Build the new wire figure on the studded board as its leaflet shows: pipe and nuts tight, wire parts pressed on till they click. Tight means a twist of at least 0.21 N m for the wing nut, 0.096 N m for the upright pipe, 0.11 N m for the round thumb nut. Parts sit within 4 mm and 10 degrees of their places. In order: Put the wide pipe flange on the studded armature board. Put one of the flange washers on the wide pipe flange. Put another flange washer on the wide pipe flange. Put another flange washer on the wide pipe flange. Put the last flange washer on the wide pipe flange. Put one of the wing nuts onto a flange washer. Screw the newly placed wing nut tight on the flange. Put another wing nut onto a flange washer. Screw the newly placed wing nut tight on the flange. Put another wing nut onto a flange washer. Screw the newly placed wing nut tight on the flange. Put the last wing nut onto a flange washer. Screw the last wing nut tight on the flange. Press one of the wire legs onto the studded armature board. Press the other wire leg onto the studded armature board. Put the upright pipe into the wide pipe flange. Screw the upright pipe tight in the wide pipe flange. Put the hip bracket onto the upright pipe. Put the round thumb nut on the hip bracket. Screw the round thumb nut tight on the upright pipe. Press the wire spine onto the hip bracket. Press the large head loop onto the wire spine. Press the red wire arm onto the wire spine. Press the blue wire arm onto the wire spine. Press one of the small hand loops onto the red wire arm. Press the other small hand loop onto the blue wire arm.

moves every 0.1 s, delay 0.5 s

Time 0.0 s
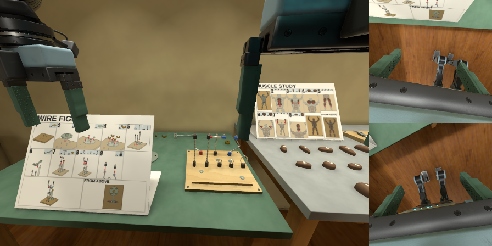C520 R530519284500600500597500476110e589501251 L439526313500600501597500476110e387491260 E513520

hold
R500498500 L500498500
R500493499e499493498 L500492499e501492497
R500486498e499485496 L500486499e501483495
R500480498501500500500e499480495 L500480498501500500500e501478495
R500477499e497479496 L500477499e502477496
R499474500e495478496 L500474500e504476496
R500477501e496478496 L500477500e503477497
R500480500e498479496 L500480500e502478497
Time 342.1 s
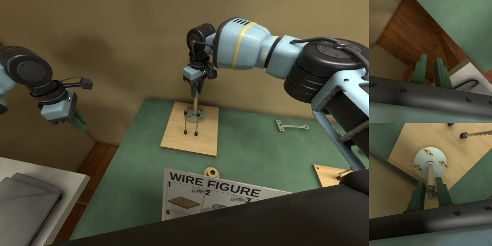C552 R512601367500600499422499438022e566541312 L412598322500600500533500406017e371540257 E490552

R500499500500443500500
R500499500500443500500
R500500500500443500500
R500500500499443501500
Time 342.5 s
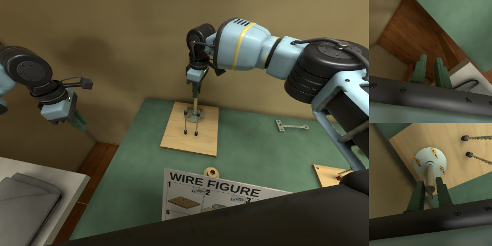C552 R513601366500600500467500406022e566541312 L412598322500600500533500406017e371540257 E490552

R500499500499443501500e499498500
R500499500500454500478
R500500500501476500500
hold
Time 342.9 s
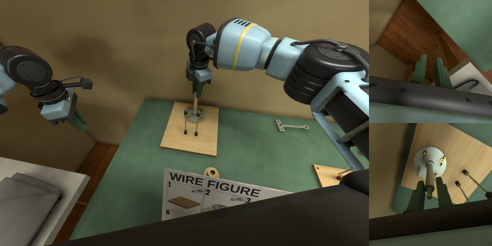C552 R513601366501600500551500414022e566542312 L412598322500600500533500406017e371540257 E490552

hold
R500501500500512500500
R500502500500534500500
R500502500500545500500
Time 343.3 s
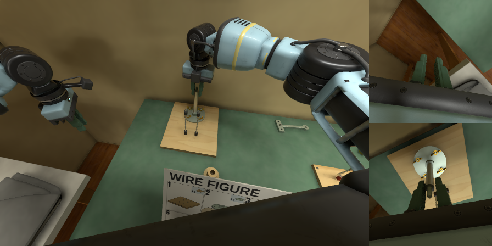C552 R512601367500600500595500470016e566542312 L412598322500600500533500406017e371540257 E490552

R501502500499538500500
R501502499499530499500
R501502499500526499500
R501502499500525499500
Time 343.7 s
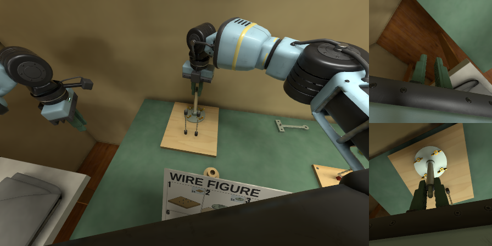C552 R512601367500600500591500459015e566542312 L412598322500600500533500406017e371540257 E490552

R501502499500526499500
R501502499499526500500
R501502499499526500500
R501502499499526499500
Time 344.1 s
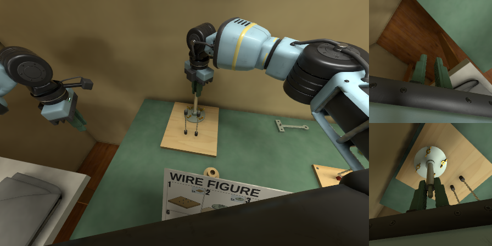C552 R512601367500600500557500418015e566542312 L412598322500600500533500406017e371540257 E490552

R501502499499526499500
R501502499499523499500
R501502499500516500500
R501502499500511500500
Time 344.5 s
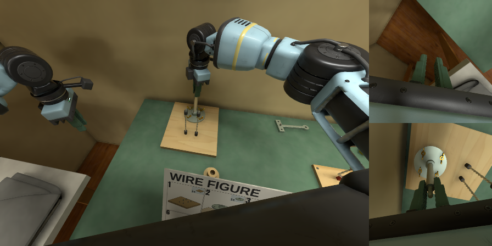C552 R512601367500600500522500402015e566542312 L412598322500600500533500406017e371540257 E490552

R500500500500499500500
hold
hold
hold
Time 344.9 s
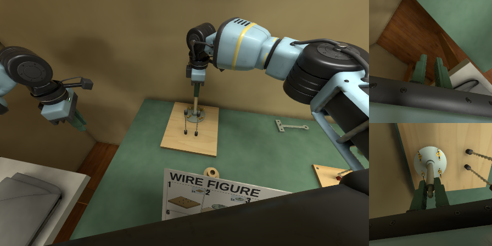C552 R512601367500600500488500401015e566542312 L412598322500600500533500406017e371540257 E490552

hold
R500500500500499500510
R500500500500499500507
hold
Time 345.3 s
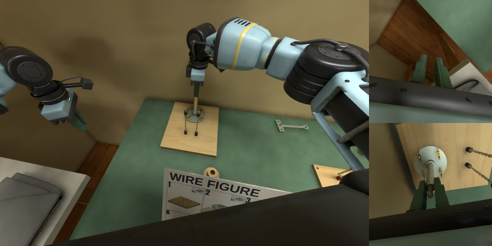C552 R512601367500600500486500401015e566542312 L412598322500600500533500406017e371540257 E490552

hold
R500499500
R500494500
R500488500
R500485500
R500485500
R500485500
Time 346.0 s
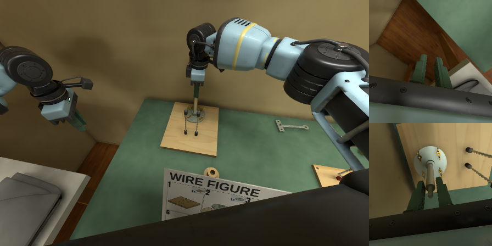C552 R512601367500600500487500401022e566542312 L412598322500600500533500406017e371540257 E490552

R501485500
R507483499
R517481497
R532484496
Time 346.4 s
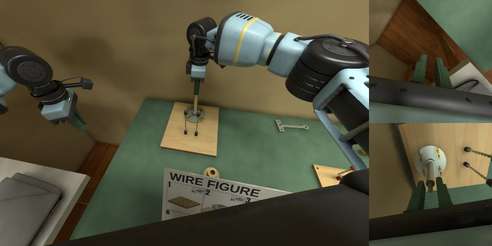C552 R512597367500600500487500401022e566540312 L412598322500600500533500406017e371540257 E490552

R545491494
R551497493
R552501493499499500503
R551504493
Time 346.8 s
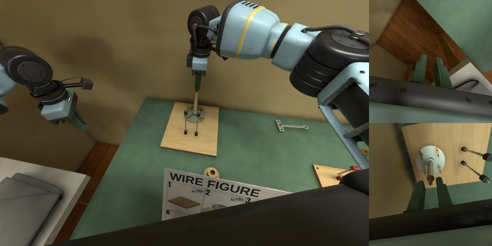C552 R515589366500600500487500401022e570535311 L412598322500600500533500406017e371540257 E490552

R551507493
R551509493e538503482
R551511493500499500500e536502480
R551512493
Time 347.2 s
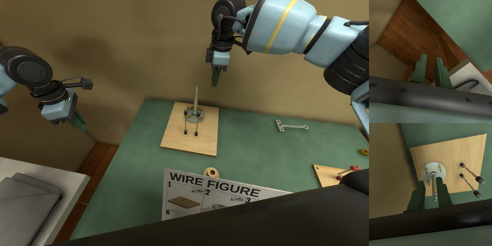C552 R531585364500600501487500401022e585534308 L412598322500600500533500406017e371540257 E490552

R550514493
R550516493
R549516493500500499503
R548518493500499499500
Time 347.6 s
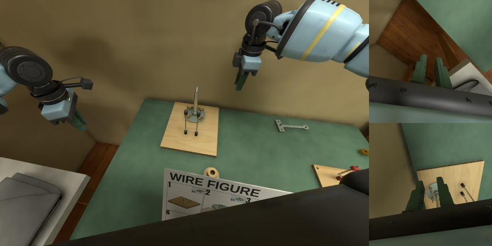C552 R554588361500600500488500401025e603536301 L412598322500600500533500406017e371540257 E490552

R548520493
R548522494
R547525494
R544527494
